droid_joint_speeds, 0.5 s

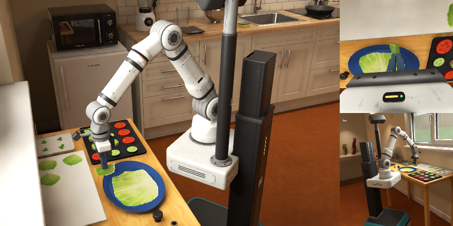R joints -66 27 107 0 46 12, 268 462 86, 0 -1 -100, 81 -59 1, 3. Torso joints 392. Base. Camera -535 1289 870, 47 -76 -45, -85 -52 -1

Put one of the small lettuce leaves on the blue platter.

[-0.43, -0.19, 0.33, -0.01, -0.15, 0.43, 0.96, 0.000, 0.000, 0.000, 0.000]
